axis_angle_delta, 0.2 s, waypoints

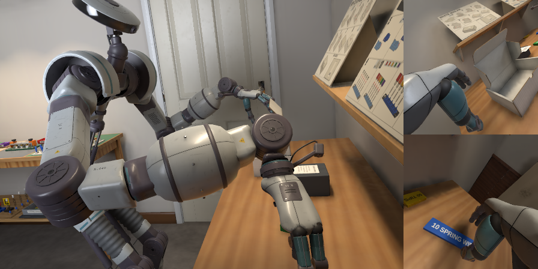R 725 -611 94, 0 -1 -100, 22 -98 1, 73, tips 22 12 153, 30 105 154, 6 106 154. L 612 447 178, 38 -18 -91, -82 39 -42, 99, tips 21 2 153, 30 -117 155, 6 -118 155. Base. Camera 706 -1168 495, -24 94 -23, 97 22 -13

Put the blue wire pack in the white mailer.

right position: 0.9 -0.2 -5.0; rotation: -0.36 -0.42 0.83 1.1; gripper: 6.7; thumb: 0.0 0.5 0.0; index: 0.0 -0.3 0.0; middle: 0.0 -0.1 0.0
left position: 0.0 0.0 0.0; gripper: 9.9; thumb: 0.0 0.0 0.0; index: 0.0 0.0 0.0; middle: 0.0 0.0 0.0
base: 0.0 0.0 0.0
